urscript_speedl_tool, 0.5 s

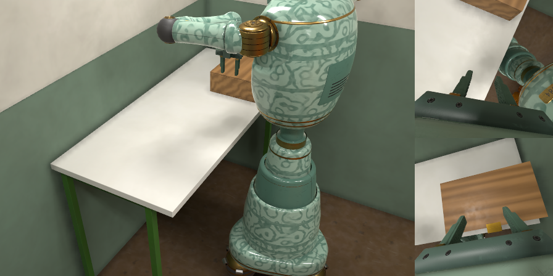R 281 815 2025, -44 87 24, 48 -1 88, 82. L 91 843 1701, 0 100 0, 92 1 -39, 50. Base. Camera 1075, 0 57 82, 100 0 0

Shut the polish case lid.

halt
